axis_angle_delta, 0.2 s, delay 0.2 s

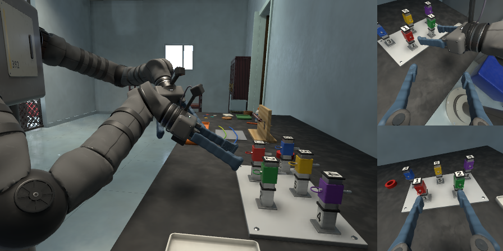R 606 -198 921, 81 -30 -50, -35 -94 0, 94. L 512 -44 949, 18 -69 -70, -97 -25 0, 122. Camera 359 -707 1103, 25 95 -20, 97 -25 2

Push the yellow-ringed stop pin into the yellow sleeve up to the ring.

right position: -3.9 1.5 1.2; rotation: 0.32 0.94 -0.09 5.4; gripper: 12.4
left position: 0.0 0.0 -0.1; rotation: 0.53 -0.04 -0.84 0.1; gripper: 12.4
